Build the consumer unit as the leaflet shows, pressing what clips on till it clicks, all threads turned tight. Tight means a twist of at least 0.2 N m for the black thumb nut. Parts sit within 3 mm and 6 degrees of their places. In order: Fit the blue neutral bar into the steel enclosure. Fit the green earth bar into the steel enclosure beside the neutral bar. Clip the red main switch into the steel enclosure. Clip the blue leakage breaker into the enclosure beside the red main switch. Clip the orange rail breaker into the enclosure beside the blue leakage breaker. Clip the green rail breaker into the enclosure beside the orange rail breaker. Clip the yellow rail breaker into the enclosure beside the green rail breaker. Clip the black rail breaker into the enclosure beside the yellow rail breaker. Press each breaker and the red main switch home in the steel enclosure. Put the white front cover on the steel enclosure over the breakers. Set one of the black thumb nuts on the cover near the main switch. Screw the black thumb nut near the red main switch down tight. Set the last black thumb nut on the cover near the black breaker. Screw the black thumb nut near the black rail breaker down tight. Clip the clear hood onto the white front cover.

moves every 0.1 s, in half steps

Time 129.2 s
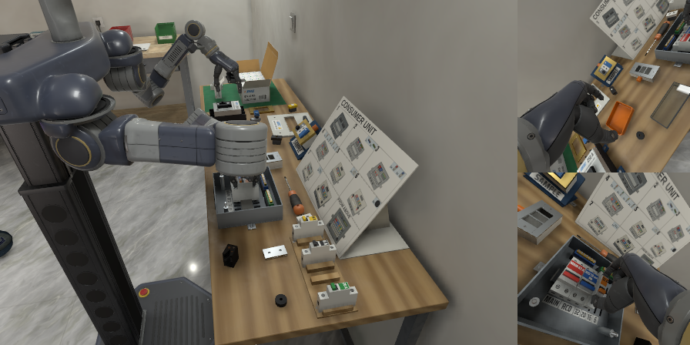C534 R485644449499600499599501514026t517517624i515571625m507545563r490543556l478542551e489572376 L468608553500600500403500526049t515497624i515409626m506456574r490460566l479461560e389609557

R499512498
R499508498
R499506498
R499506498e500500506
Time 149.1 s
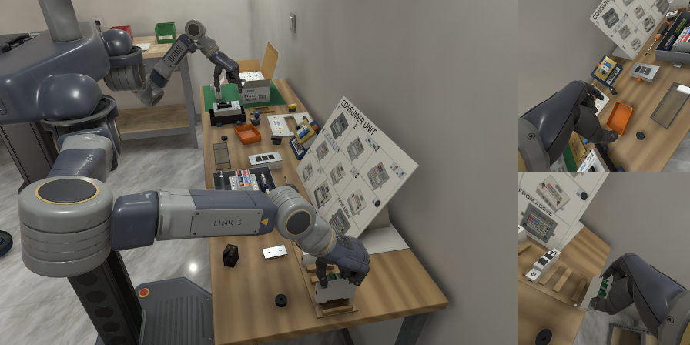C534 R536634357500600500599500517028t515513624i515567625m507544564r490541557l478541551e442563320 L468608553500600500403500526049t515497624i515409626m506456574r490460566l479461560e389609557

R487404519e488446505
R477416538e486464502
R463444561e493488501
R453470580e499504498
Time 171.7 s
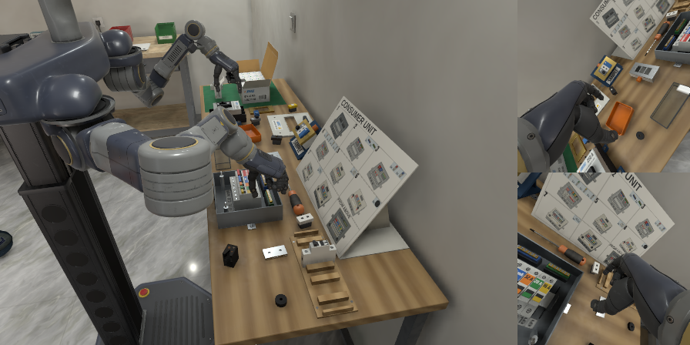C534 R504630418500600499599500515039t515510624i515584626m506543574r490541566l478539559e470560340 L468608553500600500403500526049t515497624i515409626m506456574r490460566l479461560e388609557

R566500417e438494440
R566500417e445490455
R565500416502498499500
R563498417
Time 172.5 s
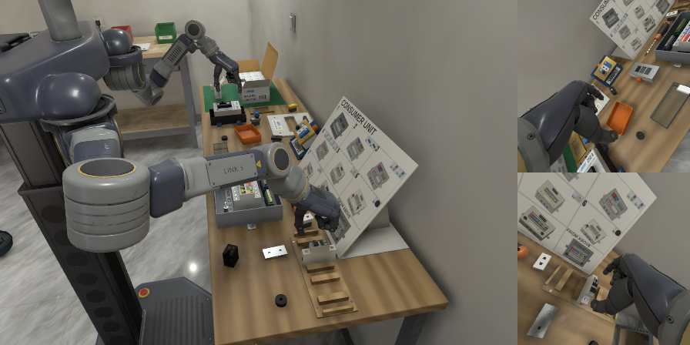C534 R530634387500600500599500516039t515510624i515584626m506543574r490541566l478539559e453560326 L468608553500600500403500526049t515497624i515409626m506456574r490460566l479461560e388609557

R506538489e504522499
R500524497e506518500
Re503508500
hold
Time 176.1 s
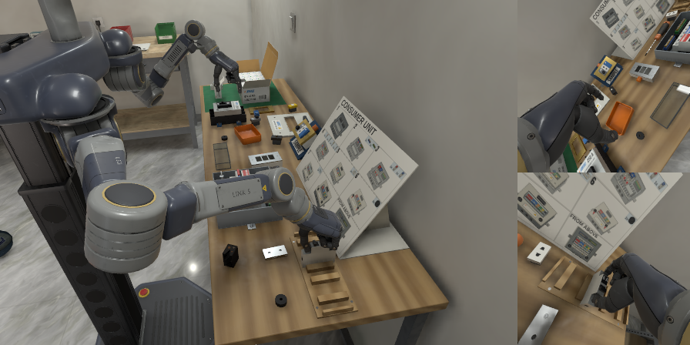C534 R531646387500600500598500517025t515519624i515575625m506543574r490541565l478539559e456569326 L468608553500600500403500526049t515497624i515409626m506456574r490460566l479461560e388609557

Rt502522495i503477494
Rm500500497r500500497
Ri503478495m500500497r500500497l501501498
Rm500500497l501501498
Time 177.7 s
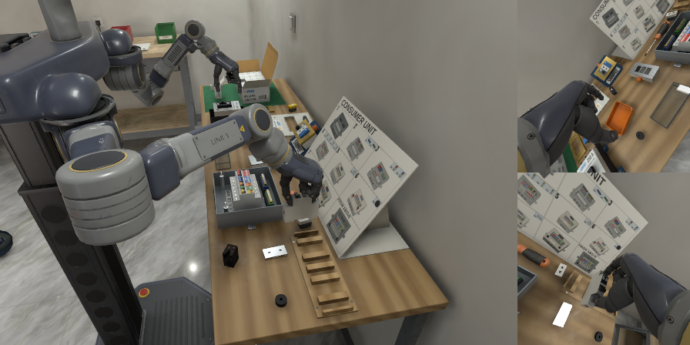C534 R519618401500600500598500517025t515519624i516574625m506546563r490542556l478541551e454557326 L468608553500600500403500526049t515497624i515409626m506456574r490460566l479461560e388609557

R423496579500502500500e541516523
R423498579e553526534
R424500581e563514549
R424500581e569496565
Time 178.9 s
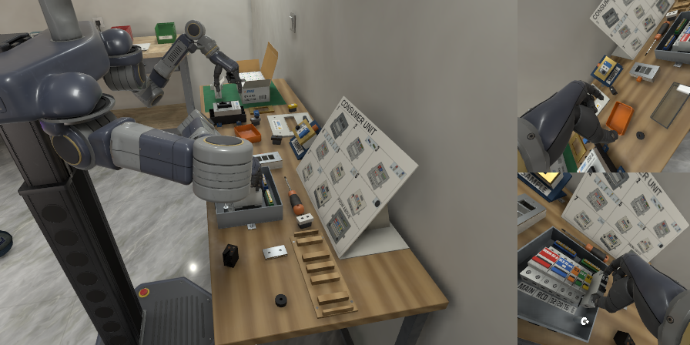C534 R487638435500600500599500516025t515519624i516574625m506546563r490542556l478541551e483569357 L468608553500600500403500526049t515497624i515409626m506456574r490460566l479461560e388609557

hold
hold
R499498498
R499500498
R499500498500502500500
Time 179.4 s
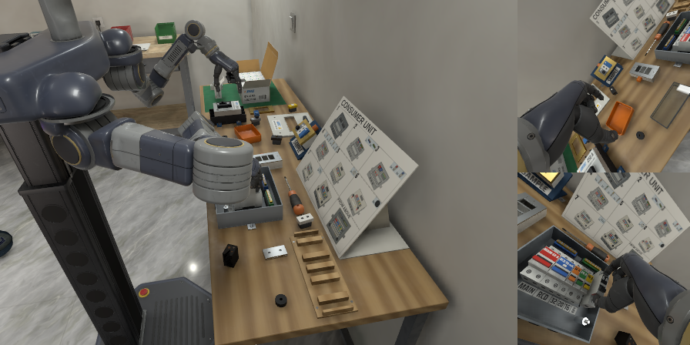C534 R487638435500600500599500516025t515519624i516574625m506546563r490542556l478541551e483570357 L468608553500600500403500526049t515497624i515409626m506456574r490460566l479461560e388609557

hold
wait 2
Rt503522495r499501500l500501500
hold
hold
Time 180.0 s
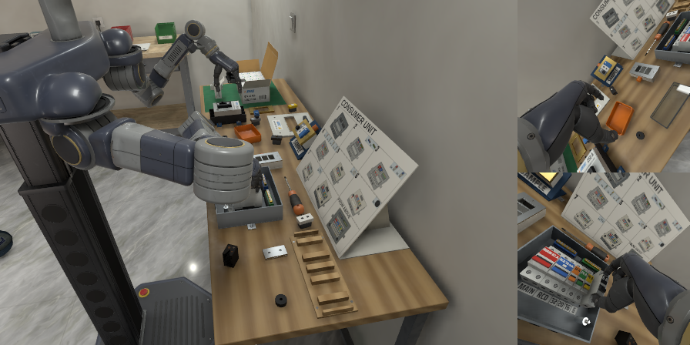C534 R487638435500600500599500516025t516519624i516574625m506546563r490543556l478542551e483570357 L468608553500600500403500526049t515497624i515409626m506456574r490460566l479461560e388609557

hold
hold
hold
R497500497
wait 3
R498498501
hold
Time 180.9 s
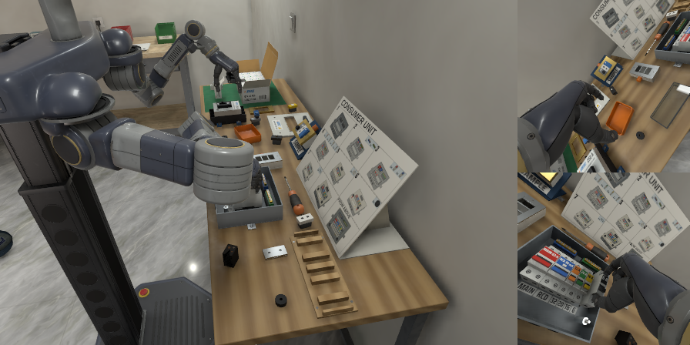C534 R487639435500600500599500516025t516519624i516574625m506546563r489543556l478542551e483570357 L468608553500600500403500526049t515497624i515409626m506456574r490460566l479461560e388609557

R497502503
R497506503
R498508501
R499508498
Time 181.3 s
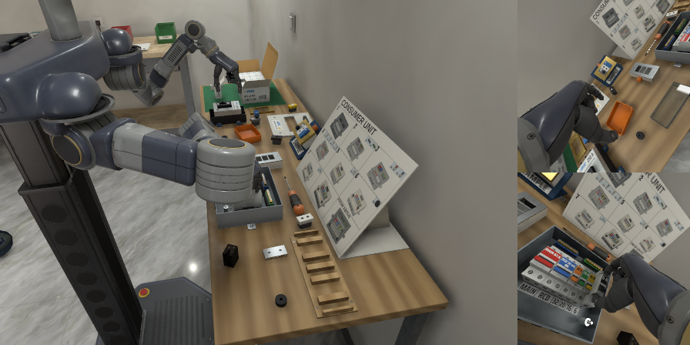C534 R487640436500600500599500516025t516519624i516574625m506546563r489543556l478542551e484571358 L468608553500600500403500526049t515497624i515409626m506456574r490460566l479461560e388609557

R499510498
R499510498
hold
hold
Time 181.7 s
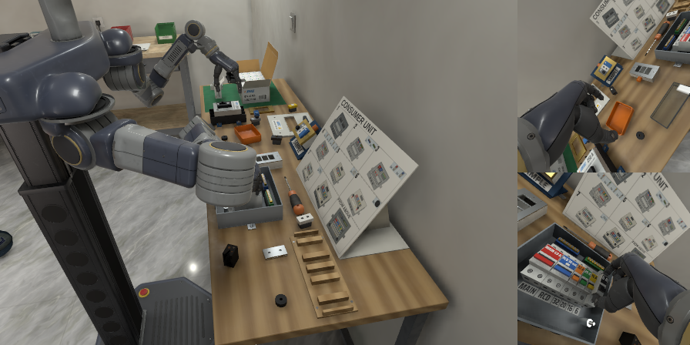C534 R487642436500600500599500516025t516519624i516574625m506546563r489543556l478542551e484573359 L468608553500600500403500526049t515497624i515409626m506456574r490460566l479461560e388609557

hold
R497508497
R497516497
R499516498
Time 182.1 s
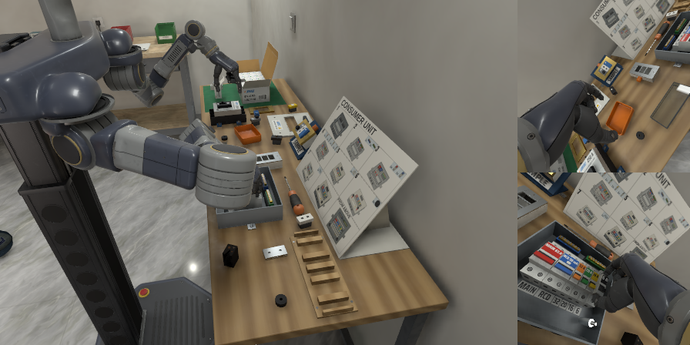C534 R487644436500600500599500516025t516519624i516574625m506546563r489543556l478542551e484574359 L468608553500600500403500526049t515497624i515409626m506456574r490460566l479461560e388609557

R499512498
R499510498e503498500
R497508497
hold
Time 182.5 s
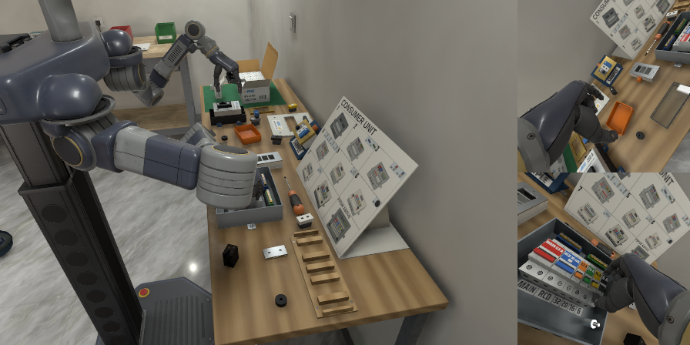C534 R487646436500600500599500516025t516519624i516574625m506546563r489543556l478542551e484575359 L468608553500600500403500526049t515497624i515409626m506456574r490460566l479461560e388609557

hold
hold
R499506498
R499512498
R497518497500500500500
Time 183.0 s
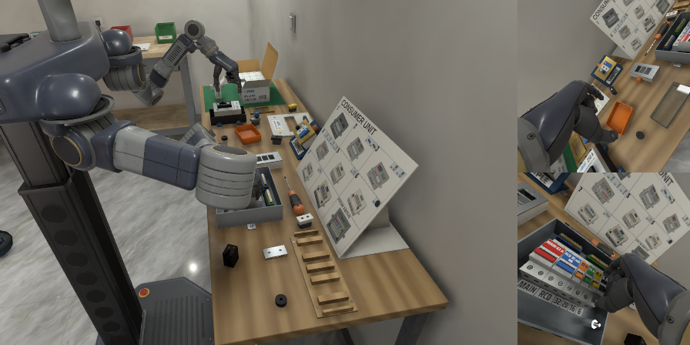C534 R487646436501600500599499516025t516519624i516573625m506546563r489543556l478542551e484575359 L468608553500600500403500526049t515497624i515409626m506456574r490460566l479461560e388609557

R499526496
R499532496t501522495
R499534496
R499536496
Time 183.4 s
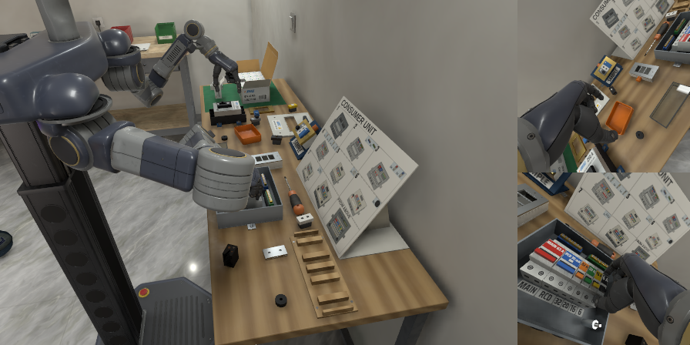C534 R487647436501600501599499516025t515519624i515573625m506546563r489543556l478542551e484576359 L467608553500600500403500526049t515497624i515409626m506456574r490460566l479461560e389609557

hold
hold
R498524494
R498512494
R498502494e501496504
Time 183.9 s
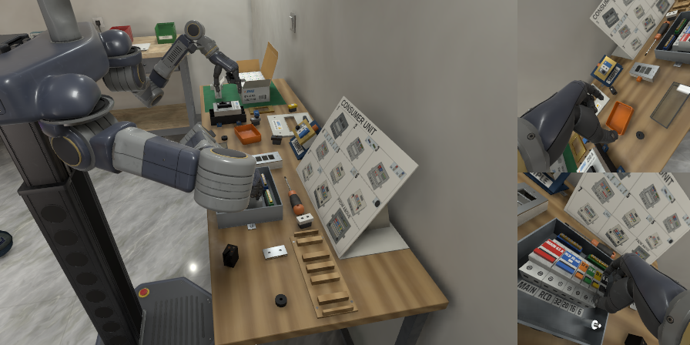C534 R487647436500600500599500516025t515519624i516573625m506546563r489543556l478542551e484576359 L468608553500600500403500526049t515497624i515409626m506456574r490460566l479461560e389609557

R496492495e501490502
Re501492502
R497492497
hold
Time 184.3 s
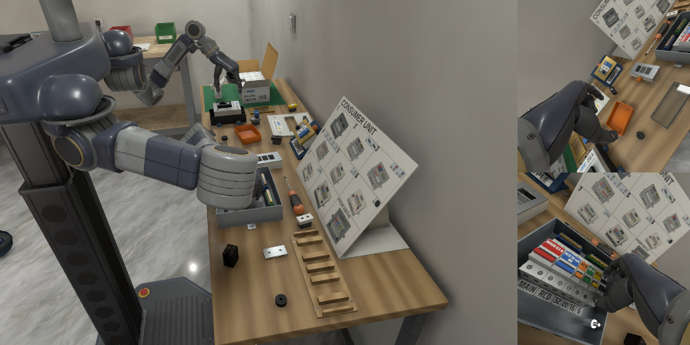C534 R487646436500600500599500516025t516520624i516574626m506546563r489543556l478542551e484575359 L468608554500600500403500526049t515497624i515409626m506456574r490460566l479461560e389609558

hold
Rt498495500i500499500
Rt496484499i499508500
Rt496484499i498509500
Ri498508500
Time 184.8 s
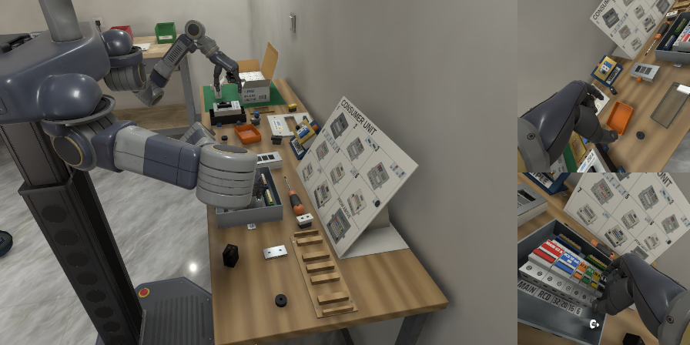C534 R487645436501600500599499516041t512507624i515580626m506546563r489543556l478542551e484574359 L468608553500600500403500526049t515497624i515409626m506456574r490460566l479461560e388609557

Rt499500500i502504500
R499502498t500506501i504501500
Ri504499500
Rt501504500i504499499
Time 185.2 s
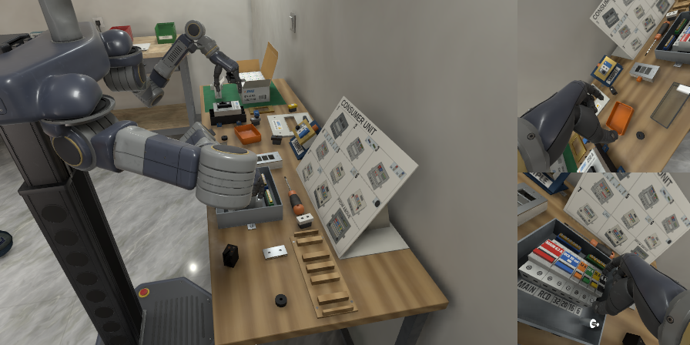C534 R487646436500600500599500516040t512509624i518583626m506546563r489543556l478542551e484574359 L468608553500600500403500526049t515497624i515409626m506456574r490460566l479461560e389609557

Ri503499500
Rt500501500i502500500
hold
hold
R497506497
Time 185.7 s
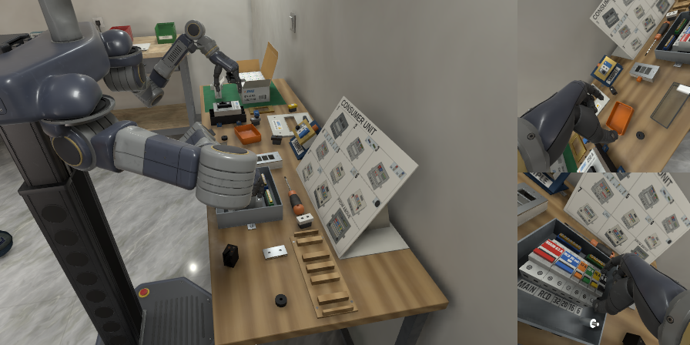C534 R487646436500600500599500516038t512511624i521583625m506546563r489543556l478542551e484574359 L468608553500600500403500526049t515497624i515409626m506456574r490460566l479461560e388609557

R497514497500498500500
R497518497
R497524497
R499532496t500501500
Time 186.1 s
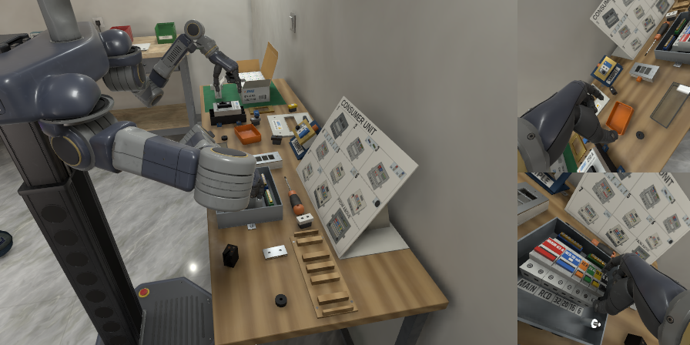C534 R487647436501600500599499517038t512511624i520582625m506546563r489543556l478542551e484576359 L468607553500600500403500526049t515497624i515409626m506456574r490460566l479461560e389609557

R499540496
R498542494
R496538493
R498524494i501501501e501504504
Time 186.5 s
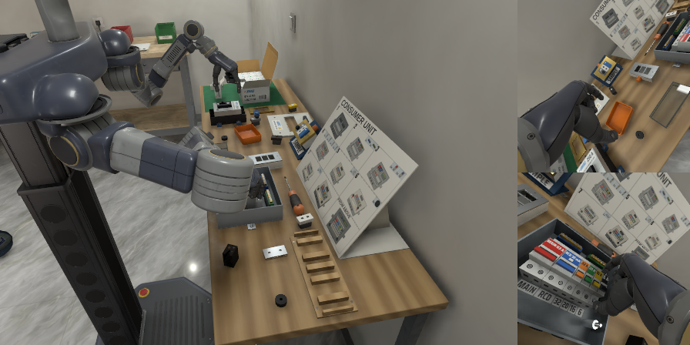C534 R487647436503600501599497517039t511509624i520582624m506546563r489543556l478542551e483577358 L467608553500600500403500526049t515497624i515409626m506456574r490460566l479461560e389609557

R498510494e503492503
R499498496
R497490500
R496488514t500501500
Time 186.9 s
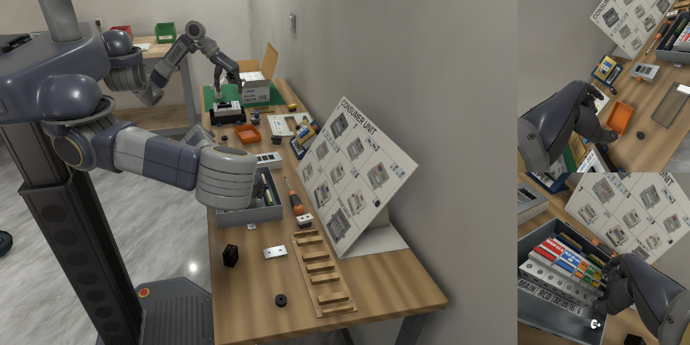C534 R487646436501600500599499517038t512511624i521582625m506546563r489543556l478542551e484575359 L468608554500600500403500526049t515497624i515409626m506456574r490460566l479461560e389609558

R491494526
R491510521
R497524508
R499530498
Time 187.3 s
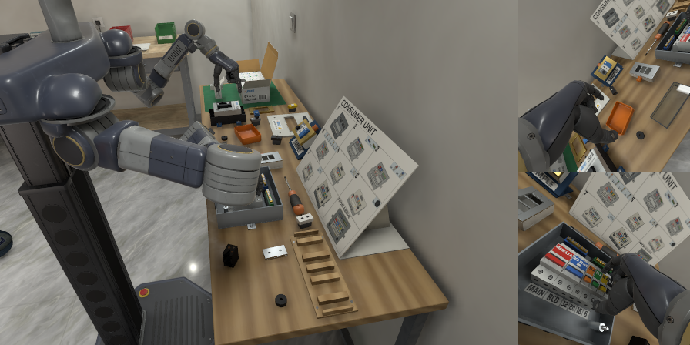C534 R486647440501600500599499516039t511510624i520581625m506546563r489543556l478542551e486577364 L468608554500600500403500526049t515497624i515409626m506456574r490460566l479461560e389609557

R497538497e501514507
R496540495
R498536494
R498524494i501500501
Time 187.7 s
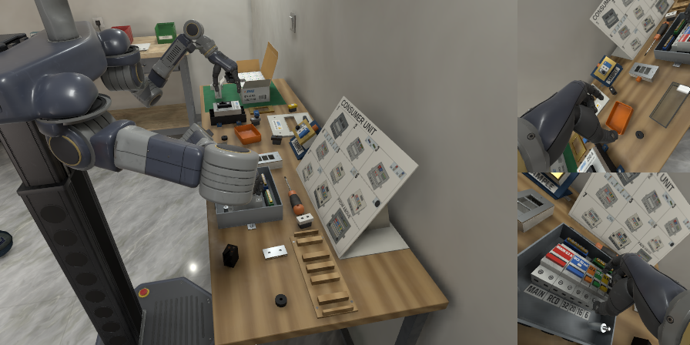C534 R486647440503600501599497516040t510509623i519582624m506546563r489543556l478542551e486577364 L467607553500600500403500526049t515497624i515409626m506456574r490460566l479461560e389609557

R499508496
R499498496
R497490500t500501500
R493488514
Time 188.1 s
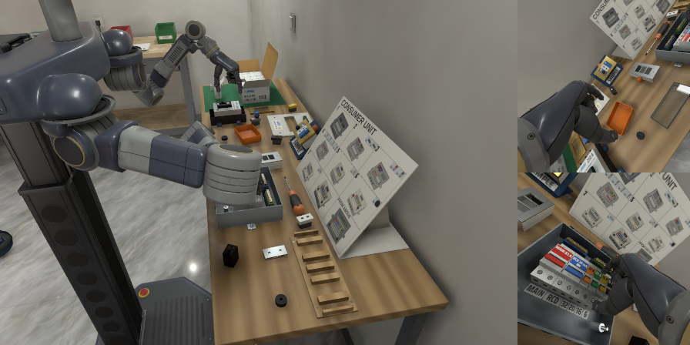C534 R487646440501600500599499517039t511510624i520582625m506546563r489543556l478542551e486577364 L468608553500600500403500526049t515497624i515409626m506456574r490460566l479461560e389609557

R491494526e512498532
R494510521
R498524507
R499530498
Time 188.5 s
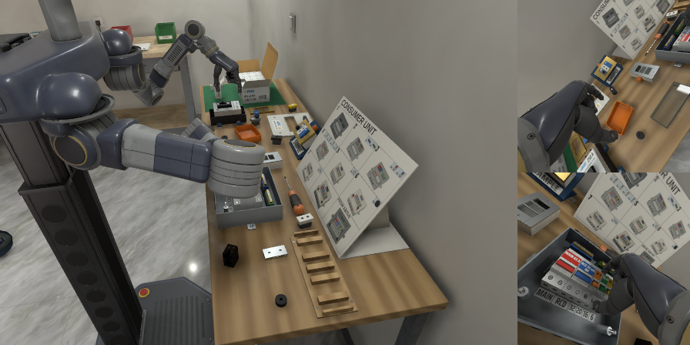C534 R486647445501600500599499517039t510509624i520580625m506546563r489543556l478542551e487578369 L468608554500600500403500526049t515497624i515409626m506456574r490460566l479461560e388609557

R496538495
R496538495
R498536494
R498522494
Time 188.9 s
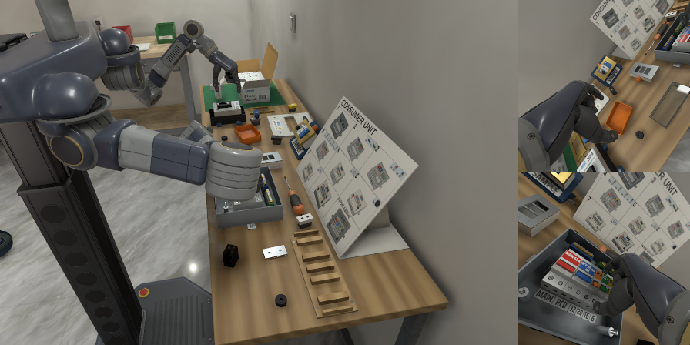C534 R486647445503600501599497516040t510508623i519580624m506546563r489543556l478542551e487579369 L467607553500600500403500526049t515497624i515409626m506456574r490460566l479461560e389609557

R498508494e500498500
R498498494e500492500
R496490498e501490502
R493488514t500501500e506494516
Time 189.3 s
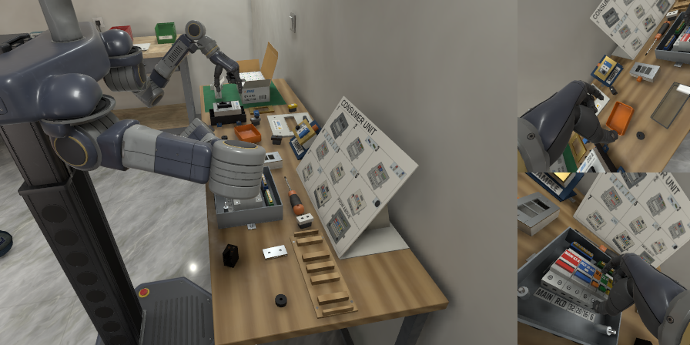C534 R486646445501600500599499517039t511509624i520581625m506546563r489543556l478542551e487577369 L468608554500600500403500526049t515497624i515409626m506456574r490460566l479461560e389609557

R492494528e509500532
R494510521
R498524507
R499530498
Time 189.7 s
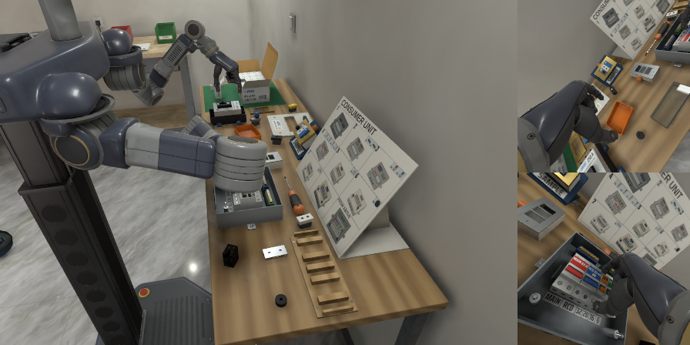C534 R485647449501600500599499516039t510509624i520580625m506546563r489543556l478542551e488579374 L468608554500600500403500526049t515497624i515409626m506456574r490460566l479461560e388609557

R496538495
R496538495
R498536494i500500501
R498522494
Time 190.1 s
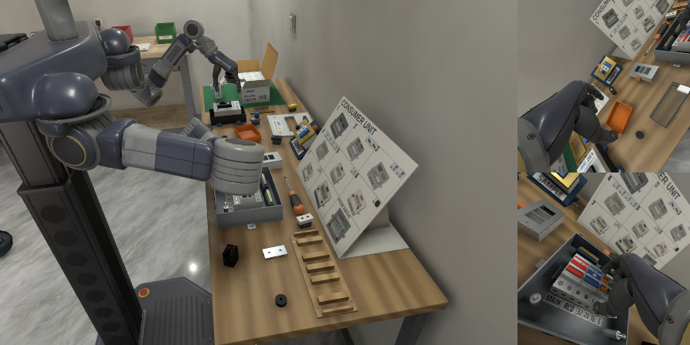C534 R485647449503600501599497516040t510508623i519580624m506546563r489543556l478542551e488580374 L467607553500600500403500526049t515497624i515409626m506456574r490460566l479461560e389609557

R498508494
R498498494e502490499
R496490498
R491488521t500501500
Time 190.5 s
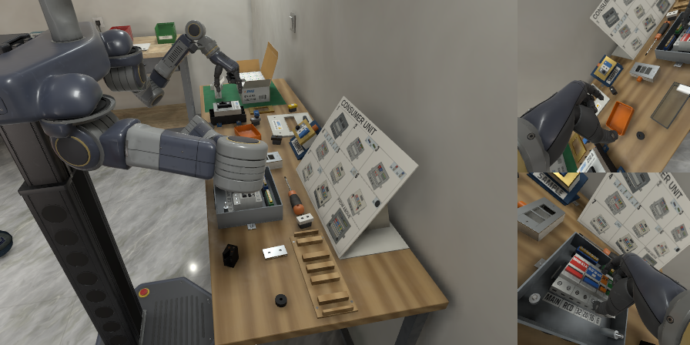C534 R485646449501600500599499517039t511509624i519580625m506546563r489543556l478542551e489578374 L468608554500600500403500526049t515497624i515409626m506456574r490460566l479461560e389609557

R488494542
R492510533
R496524511e500512516
R500530497e498510504
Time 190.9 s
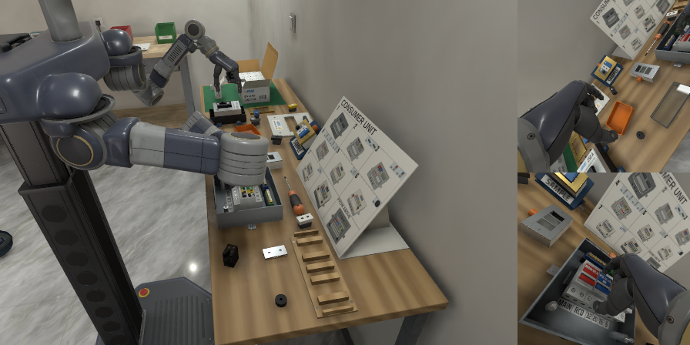C534 R484647456501600500599499516039t510509624i519579624m506546563r489543556l478542551e490580381 L468608554500600500403500526049t515497624i515409626m506456574r490460566l479461560e388609557

R498538494e498514501
R495538494
R496536495i501501501
R498522494
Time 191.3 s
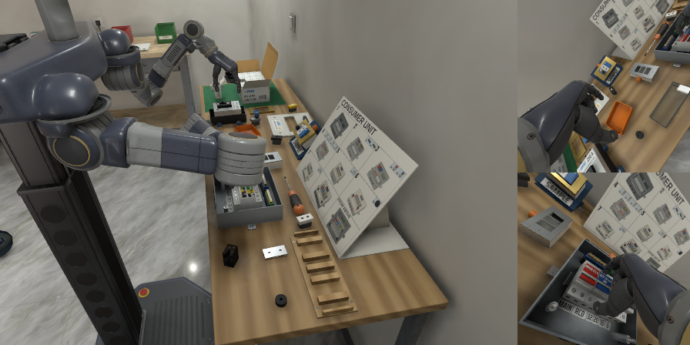C534 R484647456503600501599497516040t509508623i518579623m506546563r489543556l478542551e489580382 L467607553500600500403500526049t515497624i515409626m506456574r490460566l479461560e389609557

R498508494
R498498494
R496488501
R491488529e503494537
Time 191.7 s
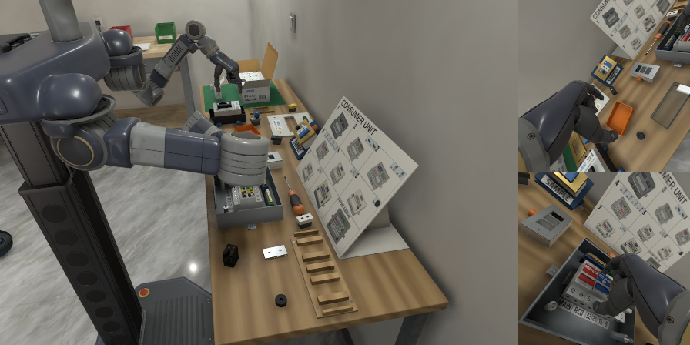C534 R484646456501600500599499517039t510509624i519579625m506546563r489543556l478542551e490580382 L468608553500600500403500526049t515497624i515409626m506456574r490460566l479461560e389609557

R486496557e504500566
R490510543
R496522514
R500528497
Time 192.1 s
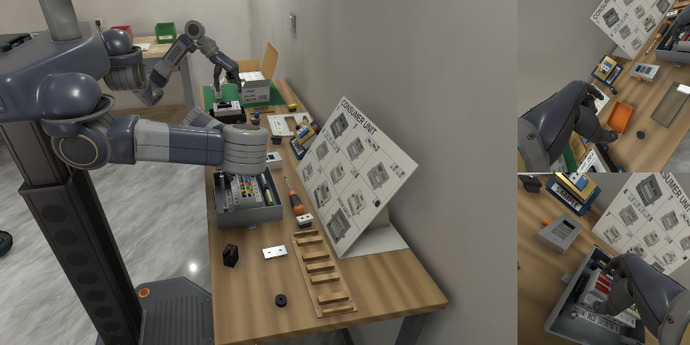C534 R482647465501600500599499516039t510508624i519578624m506546563r489543556l478542551e490581391 L468608554500600500403500526049t515497624i515409626m506456574r490460566l479461560e388609557

R498538494
R496538495
R496536495
R498522494i501501501
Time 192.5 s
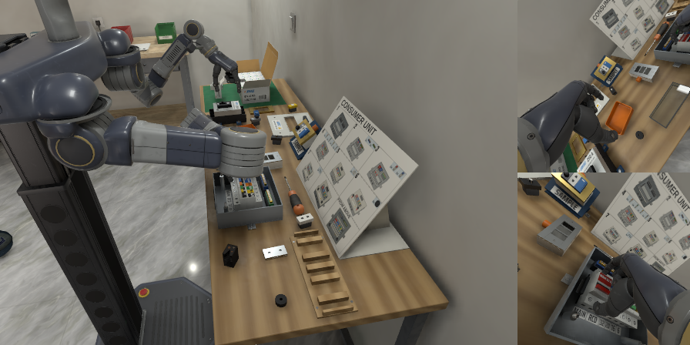C534 R483647465503600501599497516040t509507623i518578623m506546563r489543556l478542551e490582391 L467607553500600500403500526049t515497624i515409626m506456574r490460566l479461560e389609557

R498508494
R498496494
R496488495e502488499
R496488495
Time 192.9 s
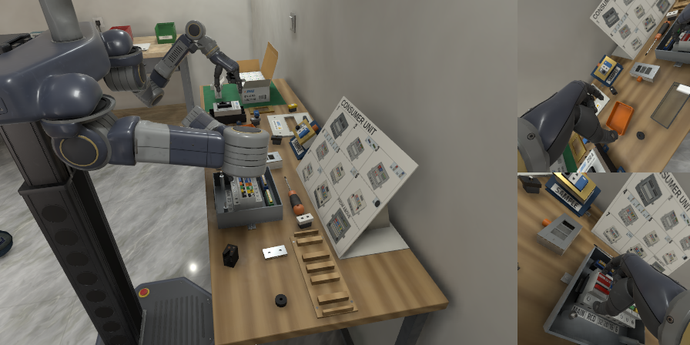C534 R483646464501600500599500516039t510509624i520579624m506546563r489543556l478542551e490581391 L468608554500600500403500526049t515497624i515409626m506456574r490460566l479461560e389609557

hold
hold
hold
hold
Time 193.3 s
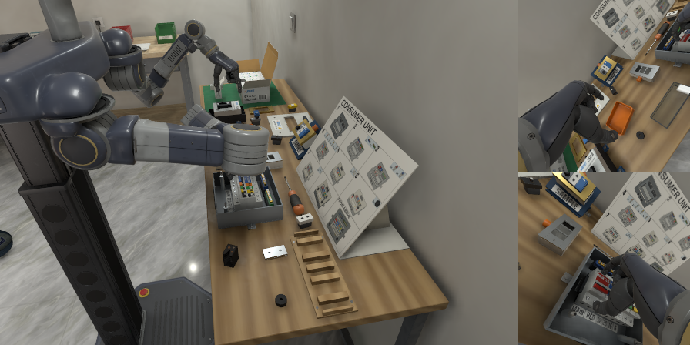C534 R482645464500600500599500517038t511509624i520579624m506546563r489543556l478542551e490580391 L468608553500600500403500526049t515497624i515409626m506456574r490460566l479461560e388609557

Lt500502500i501498500m500500504
Lt500506500i503493500m499496522
Lt500511500i506488500m498473543
Lt500513499i507489499m499448543
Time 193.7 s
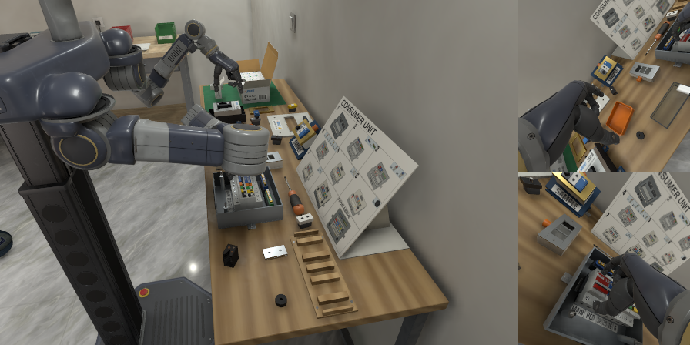C534 R482646464500600500599500517038t511509624i520579624m506546563r489543556l478542551e490580391 L468608553500600500403500526071t515506624i520399625m504442611r490460566l479461560e388609557

Li505493499m501445525
Lm502467506
Lm501485500
hold
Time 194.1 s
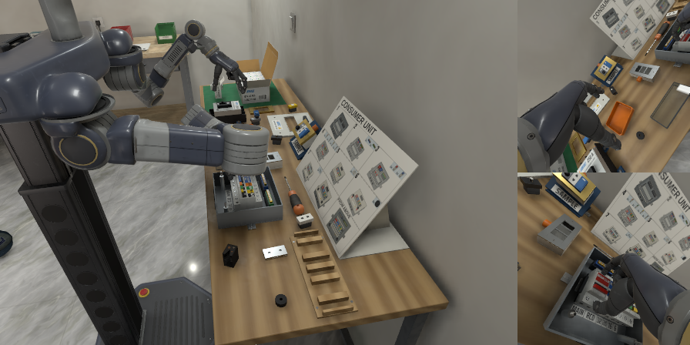C534 R482646464500600500599500517038t511509624i520579624m506546563r489543556l478542551e490580391 L468608553500600500403500526096t515512623i523395625m506396626r490460566l479461560e388609557

hold
R499476498
R500452494
R503434479500498500500e503462473
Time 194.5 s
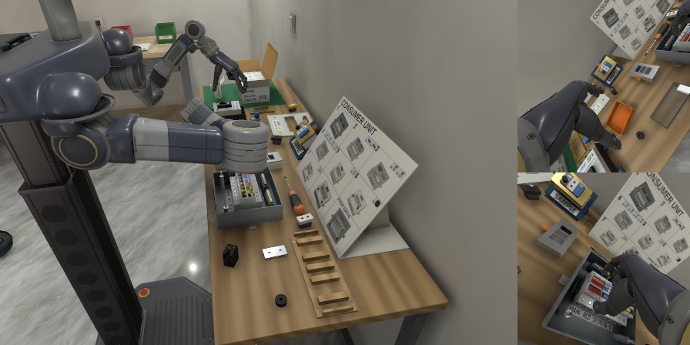C534 R482639464500600500599500517038t511509624i520579624m506546563r489543556l478542551e490578390 L468608554500600500403500526096t515512623i523395625m506394626r490460566l479461560e388609557

R505426459500496500500e501456452
R511438433500492500500e494462416
R515456410500490500500e480468385
R516468399500488500500e465476367
